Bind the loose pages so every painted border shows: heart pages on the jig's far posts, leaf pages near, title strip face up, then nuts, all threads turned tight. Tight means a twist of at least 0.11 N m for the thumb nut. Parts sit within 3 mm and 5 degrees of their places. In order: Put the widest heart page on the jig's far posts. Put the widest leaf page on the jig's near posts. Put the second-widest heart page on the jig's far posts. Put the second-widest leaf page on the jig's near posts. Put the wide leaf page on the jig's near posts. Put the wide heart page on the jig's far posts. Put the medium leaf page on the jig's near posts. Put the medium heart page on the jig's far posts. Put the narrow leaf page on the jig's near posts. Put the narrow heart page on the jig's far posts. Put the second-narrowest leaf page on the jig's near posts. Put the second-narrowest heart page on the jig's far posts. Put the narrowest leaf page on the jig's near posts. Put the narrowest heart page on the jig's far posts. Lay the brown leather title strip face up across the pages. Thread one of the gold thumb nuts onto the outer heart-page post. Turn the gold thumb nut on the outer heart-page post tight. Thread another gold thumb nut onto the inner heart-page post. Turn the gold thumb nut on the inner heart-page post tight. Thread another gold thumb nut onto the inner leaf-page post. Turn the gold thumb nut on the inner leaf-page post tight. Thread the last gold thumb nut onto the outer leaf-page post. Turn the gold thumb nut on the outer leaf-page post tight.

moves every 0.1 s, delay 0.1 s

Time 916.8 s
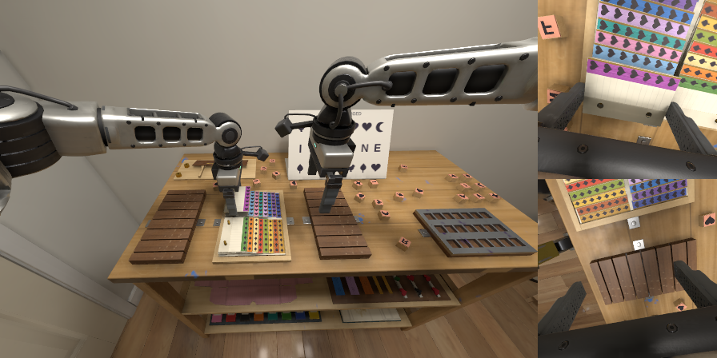C540 R529571322500600500497500600110e594508292 L477598340500600500503500400099e421525298 E498540

L500505501499499500500
L500508500
L500508500500500500511
L500506500
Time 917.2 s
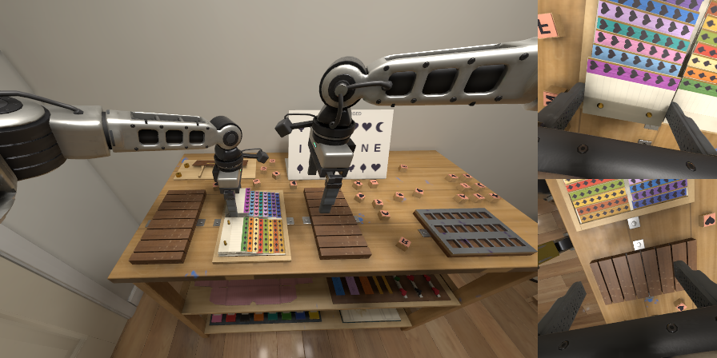C540 R529571322500600500497500600110e594508292 L477601340500600499503499400099e422526298 E498540

hold
hold
L500498500
L500489500
L500477500
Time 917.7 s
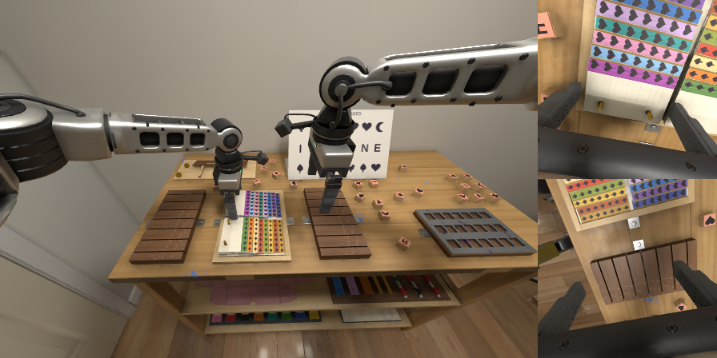C540 R529571322500600500497500600110e594508292 L477601340500600499503499400110e422527298 E498540

L499463500
L496454499e494476494
L489453496e488474490
L481459491e481479487
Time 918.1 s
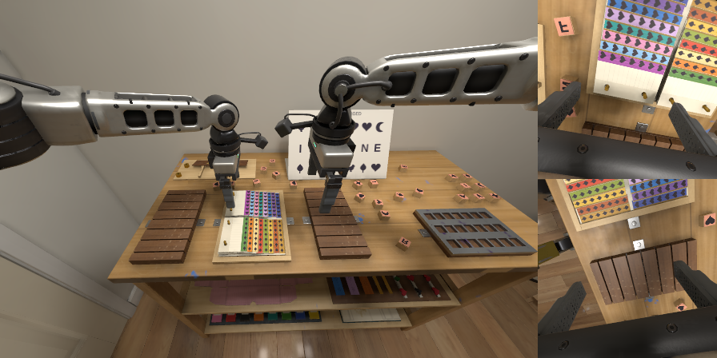C540 R529571322500600500497500600110e594508292 L476589340500600500503500400110e420519296 E498540

L470473484500500500500e470486482
L461486479e462493477
L456494477e459498473
L455496476e460501470
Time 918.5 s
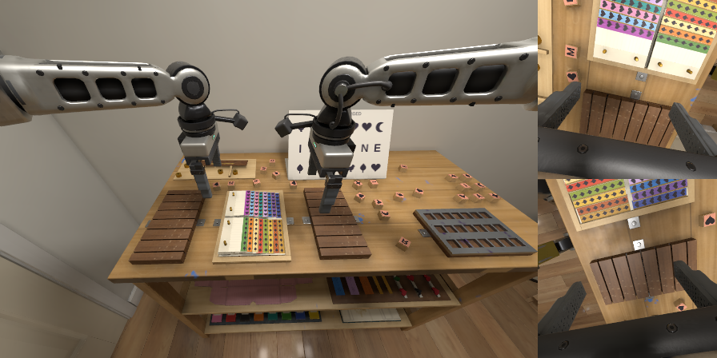C540 R529571322500600500497500600110e594508292 L464574333500600500503500400110e407513288 E498540

L455496476e463503468
L457496476e467504467
L465497481
L475498487
